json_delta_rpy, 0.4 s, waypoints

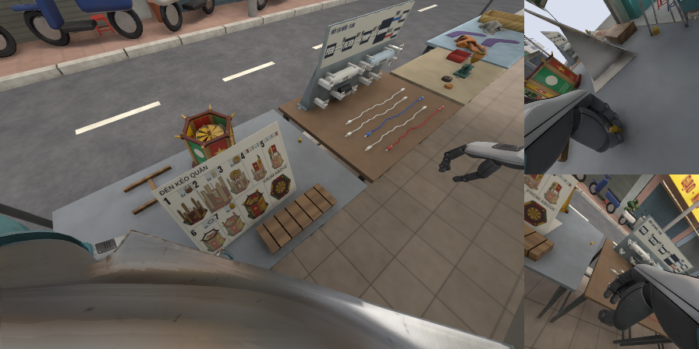R 520 -430 238, 3 -1 -100, 81 59 2, 21, tips 15 29 124, 24 65 125, 6 65 125. L 104 446 17, 0 0 -100, -84 55 0, 9, tips 15 -33 124, 24 -55 125, 6 -59 126. Base. Head 15 56. Camera 108 19 647, 54 15 -83, 26 -97 0

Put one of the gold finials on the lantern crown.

{"right": {"position": {"x": 0.0, "y": -0.1, "z": 0.0}, "grip": 0.23, "thumb": {"thumb_x": 0.1, "thumb_y": 0.0, "thumb_z": 0.1}, "index": {"index_x": 0.0, "index_y": 0.1, "index_z": 0.0}, "middle": {"middle_x": 0.0, "middle_y": 0.1, "middle_z": 0.0}}, "left": {"position": {"x": 4.5, "y": -0.3, "z": 53.6}, "rotation": {"roll": 0.0, "pitch": 0.0, "yaw": 0.7}, "grip": 0.00, "thumb": {"thumb_x": 1.1, "thumb_y": -10.5, "thumb_z": -3.2}, "index": {"index_x": -1.1, "index_y": 3.8, "index_z": -1.6}, "middle": {"middle_x": -0.6, "middle_y": 5.5, "middle_z": -2.4}}, "head": {"pan": -0.1, "tilt": 0.0}}
